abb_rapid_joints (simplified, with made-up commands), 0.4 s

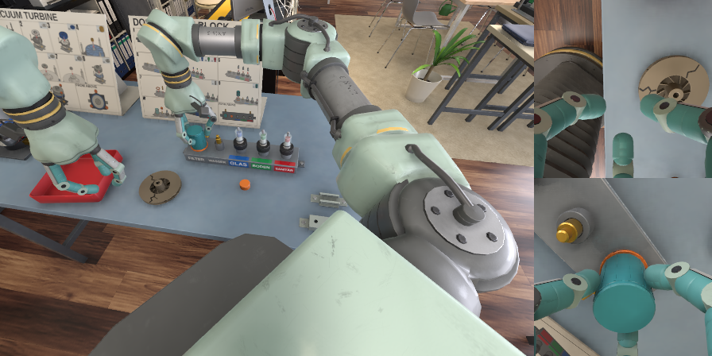R joints 95 35 -92 82 -123 111 130, 572 -216 78, 0 0 -100, 48 88 0, 42, tips 0 -29 146, 28 11 146, -22 18 146. L joints 110 14 -103 88 -101 99 22, 503 19 135, -1 0 -100, 95 -32 0, 32, tips 0 24 146, 20 -12 146, -21 -12 146. Torso joints 299. Base. Head -41 52. Camera 83 -51 487, 46 -41 -79, -66 -75 0
T_ROB_R: MoveAbsJ [94.6,34.8,-91.6,82.3,-122.8,111.2,129.9], v10, fine, tool0;
T_ROB_R: g_MoveTo 42.2;
T_ROB_R: Set_thumb [0.0,-28.7,146.2];
T_ROB_R: Set_index [27.7,11.2,146.0];
T_ROB_R: Set_middle [-22.5,18.0,146.1];
T_ROB_L: MoveAbsJ [109.6,13.5,-102.9,88.4,-101.1,99.4,22.4], v10, fine, tool0;
T_ROB_L: g_MoveTo 31.9;
T_ROB_L: Set_thumb [0.0,24.2,146.2];
T_ROB_L: Set_index [20.5,-12.2,146.2];
T_ROB_L: Set_middle [-20.6,-11.8,146.4];
Set_torso [299.5];
Set_base [0.0,0.0,0.0];
Set_head [-41.5,52.0];

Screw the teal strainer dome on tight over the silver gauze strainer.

T_ROB_R: MoveAbsJ [97.7,34.5,-91.9,81.7,-121.8,113.9,128.4], v50, fine, tool0;
T_ROB_R: g_MoveTo 52.0;
T_ROB_R: Set_thumb [0.0,-33.5,146.2];
T_ROB_R: Set_index [29.6,16.4,146.0];
T_ROB_R: Set_middle [-29.5,18.2,146.1];
T_ROB_L: MoveAbsJ [109.6,13.5,-102.9,88.5,-101.1,99.4,22.4], v10, fine, tool0;
T_ROB_L: g_MoveTo 31.7;
T_ROB_L: Set_thumb [0.0,24.0,146.1];
T_ROB_L: Set_index [20.5,-12.4,146.1];
T_ROB_L: Set_middle [-19.8,-11.5,146.4];
Set_base [0.1,0.1,0.0];
